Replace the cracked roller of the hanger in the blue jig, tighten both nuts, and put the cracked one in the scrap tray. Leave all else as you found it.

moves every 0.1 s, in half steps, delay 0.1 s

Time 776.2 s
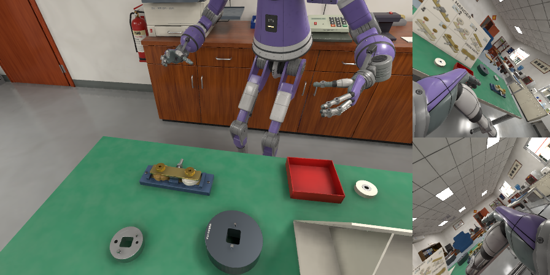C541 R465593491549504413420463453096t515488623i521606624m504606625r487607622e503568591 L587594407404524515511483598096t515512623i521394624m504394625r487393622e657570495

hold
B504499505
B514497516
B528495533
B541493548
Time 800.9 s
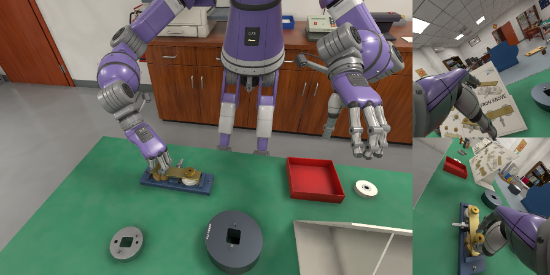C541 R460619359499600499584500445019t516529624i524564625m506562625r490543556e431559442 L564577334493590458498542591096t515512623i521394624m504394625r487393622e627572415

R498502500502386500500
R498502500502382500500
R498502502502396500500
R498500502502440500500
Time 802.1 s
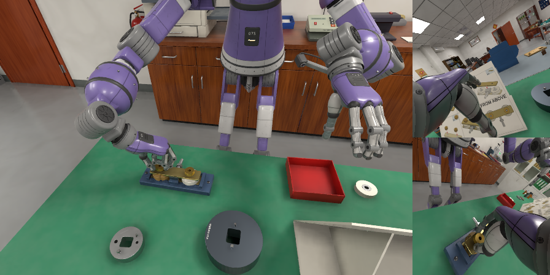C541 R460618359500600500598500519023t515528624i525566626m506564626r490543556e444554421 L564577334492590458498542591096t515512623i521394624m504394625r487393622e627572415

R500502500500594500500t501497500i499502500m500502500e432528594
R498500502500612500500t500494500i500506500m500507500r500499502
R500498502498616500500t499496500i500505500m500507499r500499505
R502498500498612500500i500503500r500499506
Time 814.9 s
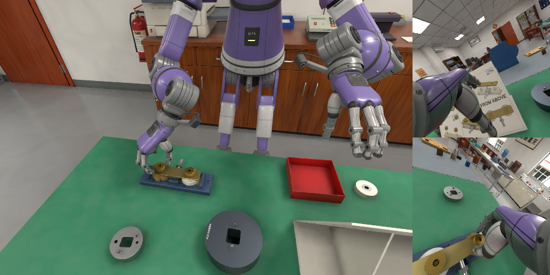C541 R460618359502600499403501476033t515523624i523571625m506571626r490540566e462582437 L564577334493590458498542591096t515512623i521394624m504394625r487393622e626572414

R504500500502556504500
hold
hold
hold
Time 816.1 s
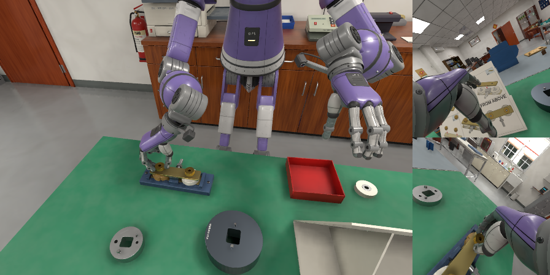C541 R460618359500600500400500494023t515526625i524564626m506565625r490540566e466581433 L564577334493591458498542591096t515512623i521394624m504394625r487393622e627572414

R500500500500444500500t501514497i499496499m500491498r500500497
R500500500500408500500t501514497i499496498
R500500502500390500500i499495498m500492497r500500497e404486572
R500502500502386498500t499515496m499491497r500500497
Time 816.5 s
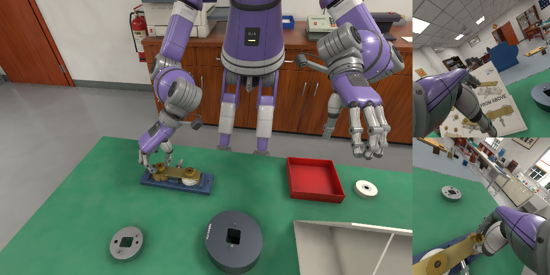C541 R460618359499600500420499441020t517528624i523563625m507563626r490540563e453581444 L564577334492590458498542591096t515512623i521394624m504394625r487393622e627572414

R498502500502384498500t499516495i499494498m499491496
R500500502500382498500t498517495m499490496r500500497
R498502502500388498500
R500502502500388498500m500490496r500501497e432428508
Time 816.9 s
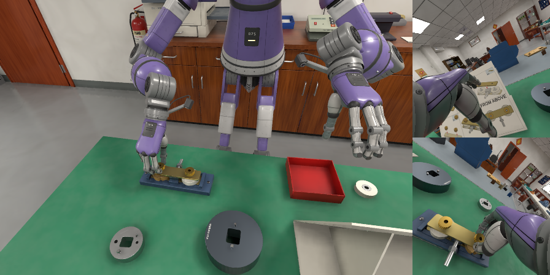C541 R460618359499600501489501401019t517529624i523563625m505563626r490540559e435571453 L564577334492590458498542591096t515512623i521394624m504394625r487393622e627572414

R498502500500396498500
R496502500502404498500
R496502500502408498500t498516495r500501498
R496502500500404498500
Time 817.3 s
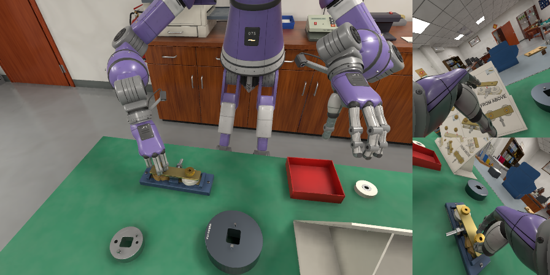C541 R460618359499600501557501418019t516529624i523563624m506563625r490541557e429560449 L564577334493591458498542591096t515512623i521394624m504394625r487393622e627572415

R496502500500402498500
R496502498502396498500t497516495r500501499
R498502498502386498500
R498502498502382500500
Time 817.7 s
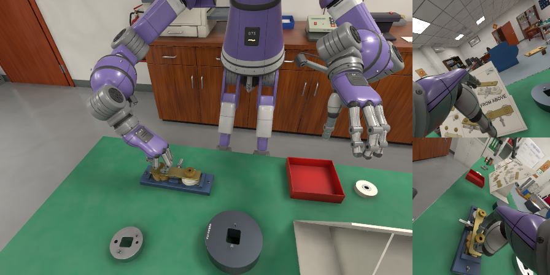C541 R460618359500600500598500479019t516529624i523563625m506563626r490543555e436558433 L564577334493590458498542591096t515512623i521394624m504394625r487393622e627572415

R498502498502390500500
R500500498502432500500
R500500498502474502500
R500500500500494502500
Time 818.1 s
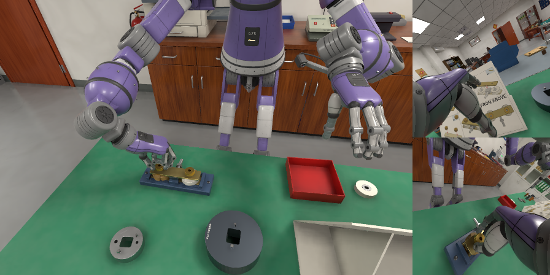C541 R460618359500600500595500530019t516529624i523563625m506563626r490543555e447553418 L564577334493591458498542591096t515512623i521394624m504394625r487393622e626572414

hold
hold
R500500498502504500500t497510497i500497499m500492497
R500500498502508500500t499503499i500499500m500497499
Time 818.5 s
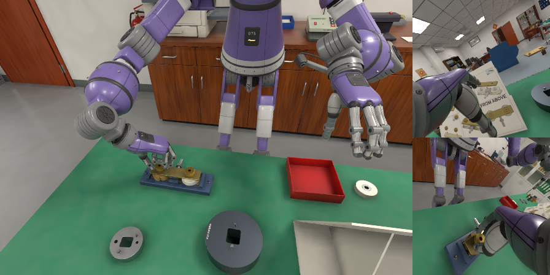C541 R460618359500600500595500530019t516529624i523563625m506563626r490543555e447553418 L564577334493590458498542591096t515512623i521394624m504394625r487393622e627572414

R500500498500516500500t500499500i500501500m500501500
R500500498500528500500t500499500i500501500m500501500
R498502500500560500500t500499500i500502500m500502500e448520564
R498502500500594502500t500498500i500502500m500502500
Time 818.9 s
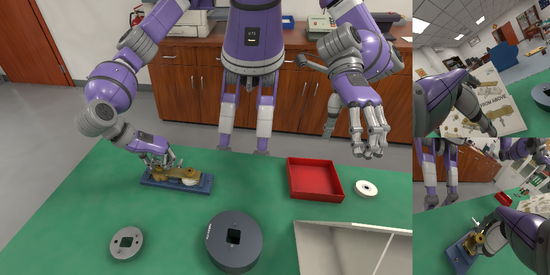C541 R460618359500600500600500507024t516527624i524565625m506565626r490543555e442555424 L564577334492591458498542591096t515512623i521394624m504394625r487393622e627572415

R498500502498612500500t500495500i499505500m500507500r500499502
R500498500498614500500i499506500m500505500r500499505
R500500502498608500500i500505500r500497506
R502500500498602498500i501501500r500498506e480520572
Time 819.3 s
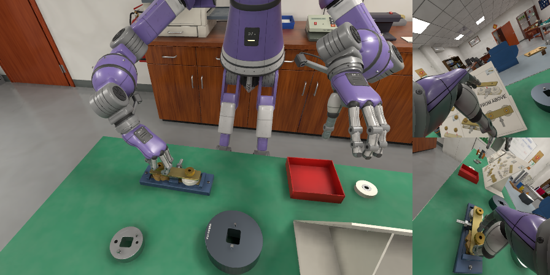C541 R460618359499600501574502433034t516522624i523572625m506571626r490541560e430559445 L564577334492590458498542591096t515512623i521394624m504394625r487393622e627572414

R502500500496600498500m500500499r500499505e500532558
R502500500498596500500r500500504
R502498500498598500500t499500500
R500500500498608500500
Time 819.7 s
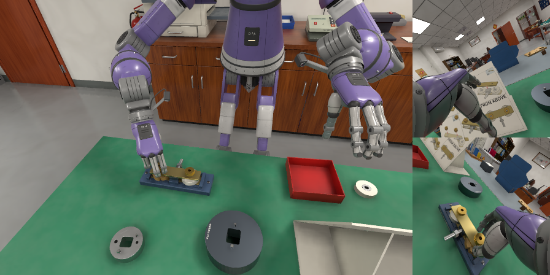C541 R460618359501600501512501401034t515522624i524571625m506571625r490540565e432566453 L564577334493590458498542591096t515512623i521394624m504394625r487393622e627572414

R500500498498612502500
R500500498498616504500
R500500500500618504500
R500500500500616502500
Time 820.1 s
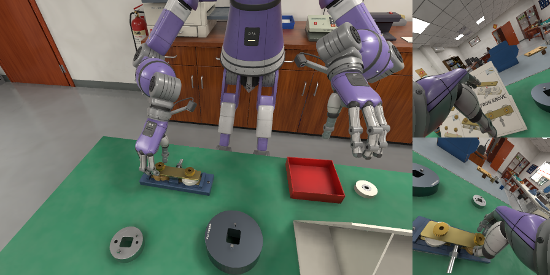C541 R460618359501600500436500423034t515522624i524571625m506571625r490540566e447579449 L564577334493590458498542591096t515512623i521394624m504394625r487393622e627572414

R500502500500616502500
R500500500502616502500e596508420
R504500502502598502500
R504500502502556502500
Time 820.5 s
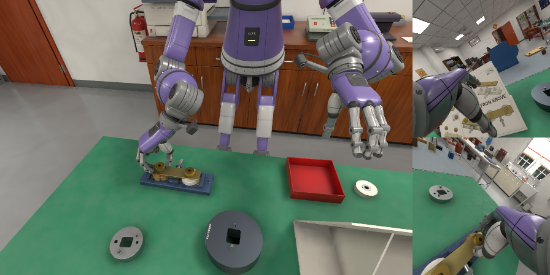C541 R460618359501600499400501492034t515522624i524571625m506571625r490540566e466582434 L564577334493591458498542591096t515512623i521394624m504394625r487393622e626572414

R502500502
R500500502502502502500
R500500500
hold
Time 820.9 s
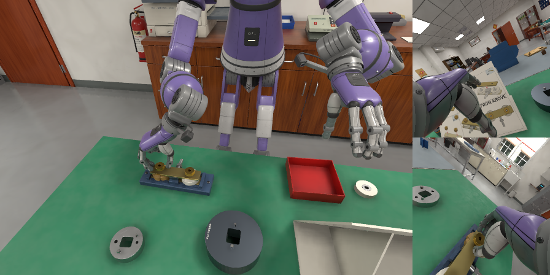C541 R460618359500600500400500500034t515522624i524571625m506571625r490540566e468581432 L564577334493590458498542591096t515512623i521394624m504394625r487393622e627572414

Rt500504500i500497500m500496500
R500500500500498500500t500505500i500496500
R500500500500496500500t500505500m500496500
R500500500500494500500t500504500i500496500m500496500
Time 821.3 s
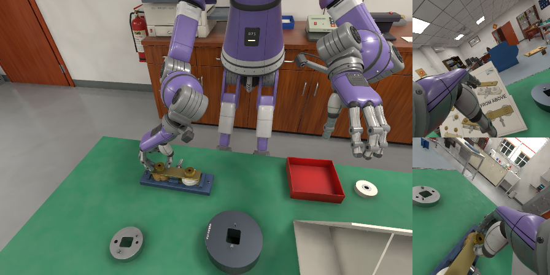C541 R460618359500600500400500498026t515526624i524567625m506567625r490540566e468581432 L564577334493590458498542591096t515512623i521394624m504394625r487393622e627572414

Rt500504500i500496500m500496500
R500500500500496500500t500499500m500496500
R500500500500494500500i500496500m501500500
R500500500500490500500t501506498i499499499m500498499
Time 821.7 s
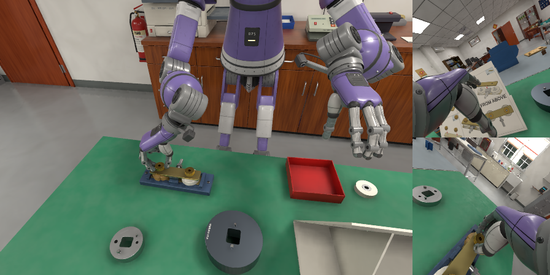C541 R460618359500600500400500495023t515526625i524564625m506564625r490540566e467582433 L564577334493590458498542591096t515512623i521394624m504394625r487393622e627572414

R500502500502472500500t501514497i499496499m500495498r500501498
R500502500502432500500t501514497i499496499m500494498r500500497
R498500500500400500500i499495499r500500497e414496568
R498500500500386498500t500513496i499495498m500493497r500500497
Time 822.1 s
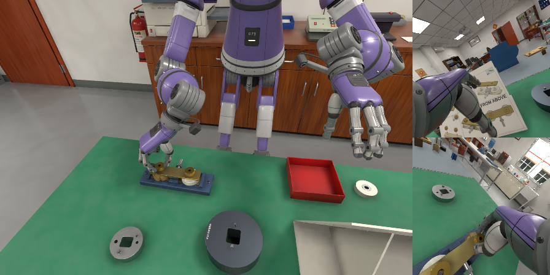C541 R460618359499600500411500454020t516529624i524563625m506564625r490540563e457582441 L564577334492590458498542591096t515512623i521394624m504394625r487393622e627572414

R498500500500382498500t500515496i499494498r500500497
R498500500500382498500t500516495i499494498m500493497r500500497e402452558
R500500500500384498500t499516495r500501497
R500500500500384498500r500501497
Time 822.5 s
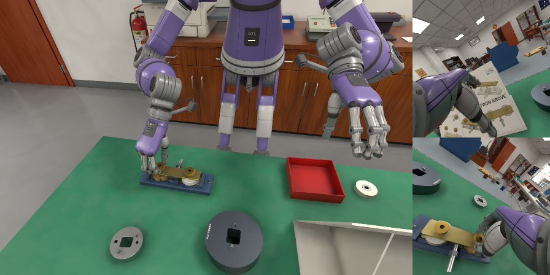C541 R460618359499600501475501403019t516529624i524563625m506564625r490541559e438573453 L564577334492590458498542591096t515512623i521394624m504394625r487393622e627572414

R500502500500388498500
R498502500500398498500e454436484
R496500500500406498500r500501499
R496502500500406498500
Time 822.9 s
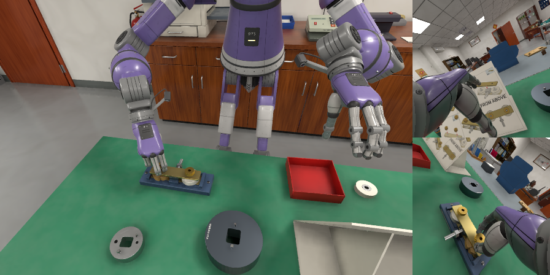C541 R460618359499600501547501412019t516530624i524563625m506564625r490541557e428561450 L564577334493590458498542591096t515512623i521394624m504394625r487393622e627572414

R498502500500404498500
R498500500502400498500
R498502498502392498500
R500502498502386498500
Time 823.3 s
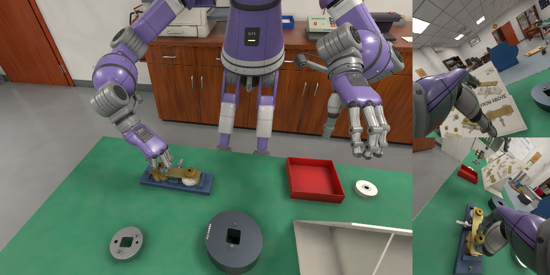C541 R460618359500600500594500465019t516530624i524564625m506565625r490542556e434559436 L564577334493590458498542591096t515512623i521394624m504394625r487393622e627572414

R500502500500384500500
R500500500500400500500t498514496m499492497r500501499
R500500500502442500500
R500500500502480502500
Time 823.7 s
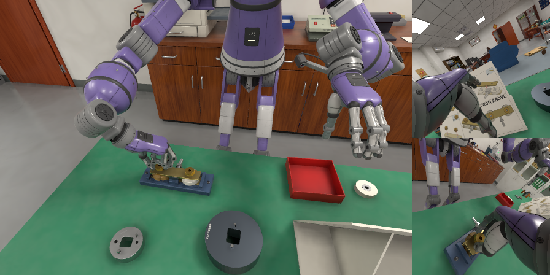C541 R460618359501600500596499529019t516530624i524564625m506564625r490543556e446553418 L564577334493591458498542591096t515512623i521394624m504394625r487393622e626572414

hold
Rt498513497i499494499m501493498
R502500500502502500500t499507498i500497499m500496499
R500500500500506500500t500501500i500499500m500499500e492496504
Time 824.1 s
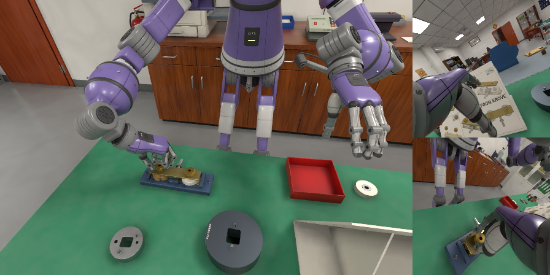C541 R460618359500600500595500531020t515529624i524564625m506565625r490543555e447553417 L564577334493590458498542591096t515512623i521394624m504394625r487393622e627572414

R500500500500510500500t500499500i500501500m499501500e486498510
R500500500500516500500t500499500i500502500m500502500
R500502500500536500500t500499500i500502500m500502500
R500500498500572500500t500498500i500503500m500502500
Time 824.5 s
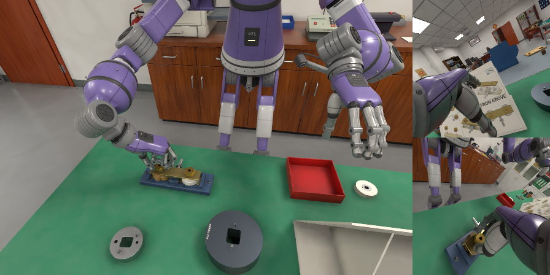C541 R460618359500600500599500517024t515527624i524566625m505567625r490543555e443554421 L564577334493591458498542591096t515512623i521394624m504394625r487393622e627572414

R498500500500602500500t500496500i500504500m500503500
R498500502498614500500
R498500502498612500500m500502500r500499503e444506598
R500498500498606498500i500501500r500499505
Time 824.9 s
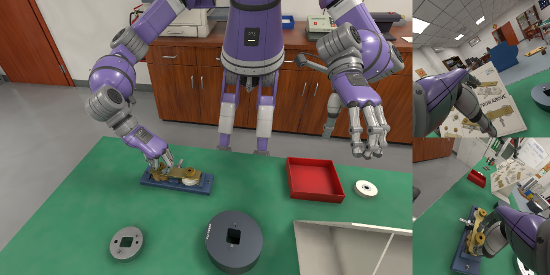C541 R460618359499600501582502444031t515524624i524569625m505570625r490543556e430558442 L564577334492590458498542591096t515512623i521394624m504394625r487393622e627572414

R504500500498602498500t500499500i500501500m501501500r500499505e488526568
R504500500496600500500m501501500r500499506e518556558
R502500500496602500500i500501500r500499505
R498498498498606502500r500499504
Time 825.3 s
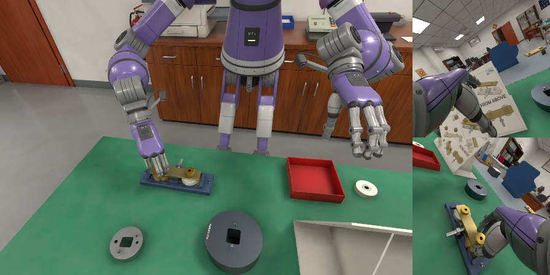C541 R460618360500600501524501403033t515523624i524571625m506571625r490541564e431566453 L564577334493590458498542591096t515512623i521394624m504394625r487393622e627572414

R500500498498612502500
R500500498498614502500
R498500498498616502500
R498500500500616502500
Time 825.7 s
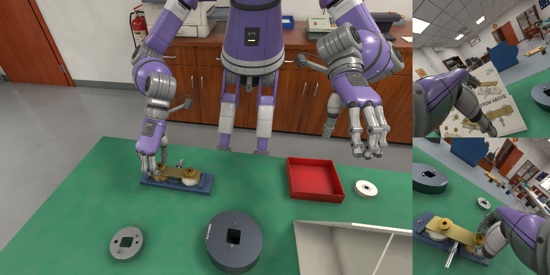C541 R460618359501600500447500415033t515523624i524571625m506571625r490541565e445578451 L564577334493591458498542591096t515512623i521394624m504394625r487393622e627572414

R500500500502618502500r500500501
R502500500502616502500
R502500500502616502500e596500416
R502500502502582504500
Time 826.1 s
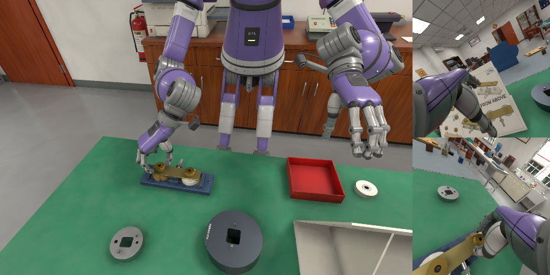C541 R460618359502600499401501484033t515523624i524571625m506571625r490541566e465583436 L564577334493590458498542591096t515512623i521394624m504394625r487393622e626572414

R504500502502536504500
R502500502502510502500
hold
Rt500501500m500499500
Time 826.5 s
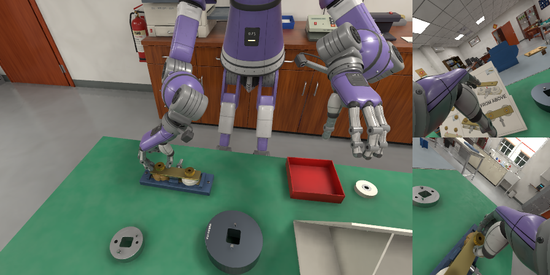C541 R460618359500600500400500500033t515523624i524571625m506571625r490541566e469582432 L564577334493590458498542591096t515512623i521394624m504394625r487393622e627572414

R500500500502498500500t500505500i500496500m500495500
R500500500500496500500
R500500500500494500500t500505500i500496500m500495500
Rt500504500i500496500m500495500
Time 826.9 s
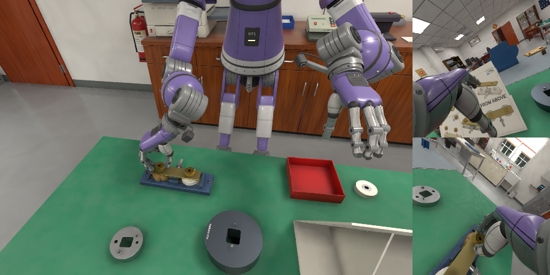C541 R460618359500600500400500498025t515527624i524567625m506566625r490541566e469582433 L564577334493590458498542591096t515512623i521394624m504394625r487393622e627572414

R500500500500496500500t500499500i500496500m500495500
R498500500500494500500i500496500m500499500
R500502500500492500500t500503499i499500500m500499499
R500502500500488500500t501512497i499498499m500497498r500500498
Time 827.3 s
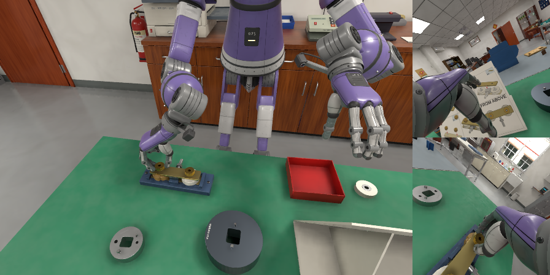C541 R460618359500600500400500494023t515526624i524564625m506564625r490541566e468582434 L564577334493590458498542591096t515512623i521394624m504394625r487393622e627572414

R500500500500458500500t501516496i499496499m500495498r500500497
R500500498500418500500t501513497r500500497e432502556
R498500498500392500500t501513497i499494499m500494498r500500497
R498500500500386498500t501515496i499494498m500493498r500500497
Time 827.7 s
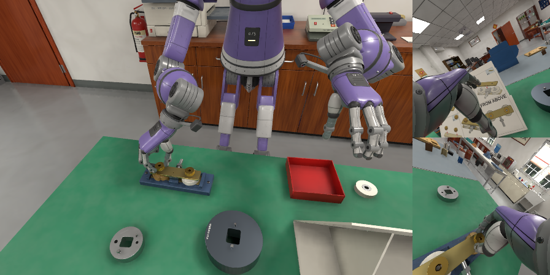C541 R460618359500600500415500447020t515529624i524564625m506563625r490541563e456582443 L564577334492590458498542591096t515512623i521394624m504394625r487393622e627572414

R500500500500382498500t502517495i499493498r500500497e400462564
R500500500500382500500t501517495r500500497
R500500500500380498500m499493497r500501497
R500502500502382498500
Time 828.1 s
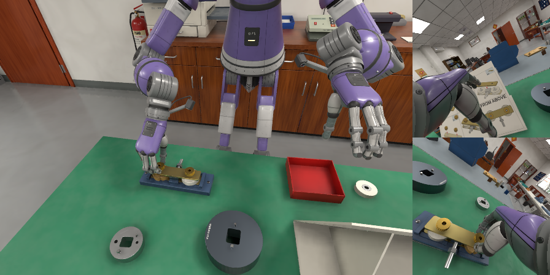C541 R460618359499600501484500401019t515529624i524565625m506563625r490541559e437573454 L564577334492590458498542591096t515512623i521394624m504394625r487393622e627572414

R500502500502390498500r500501498
R500502500500398498500e462442474
R498502500500402496500
R498500500502402498500r500501499
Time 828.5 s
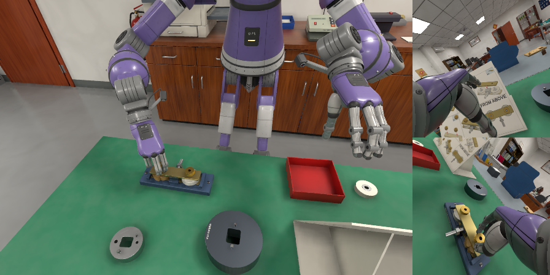C541 R460618359499600500556501417019t515530624i524565625m505563625r490542557e429561449 L564577334493590458498542591096t515512623i521394624m504394625r487393622e627572414

R498500500500398498500
R500502500500392498500
R500502500500386498500t499515495i499492497
R502500500502384500500
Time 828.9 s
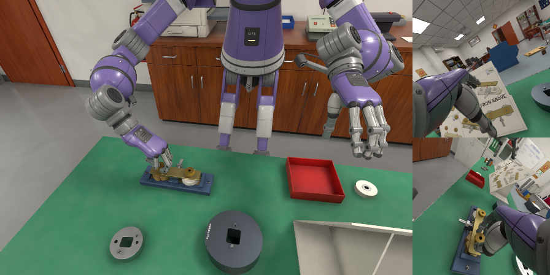C541 R460618359501600499598499479019t515530624i524565625m505563625r490543556e436559433 L564577334493590458498542591096t515512623i521394624m504394625r487393622e626572414

R502500500502390502500
R500494500502428502500
R500488500
R500490500500496502500
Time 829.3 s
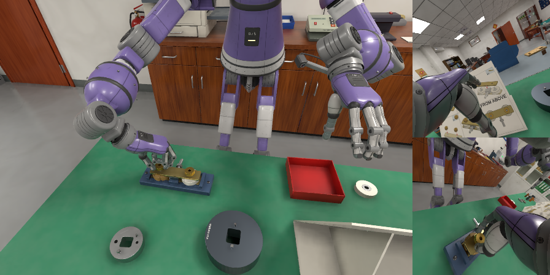C541 R460617359501600500595499531019t514530624i524564625m505563625r490543556e447553418 L564577333493591458498542591096t515512623i521394624m504394625r487393622e626572414

Rt501511498i499496499m501495499
hold
Ri499495499
R500498502t502511497
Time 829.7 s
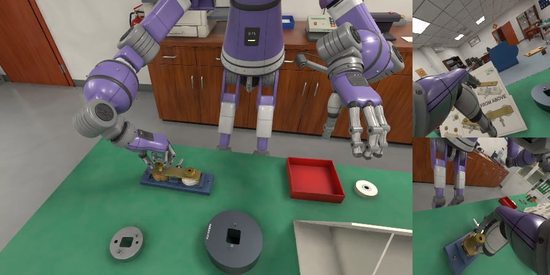C541 R460616359500600500595500531020t514530624i524565625m506564626r490543556e447553418 L564577334493590458498542591096t515512623i521394624m504394625r487393622e627572414

R498484508500510500500e474496520
R498472518500522500500e450502544
R498480538500544500500t501511497m499493497e430516584
R498498556500564500500t501513496i499493498e422526616
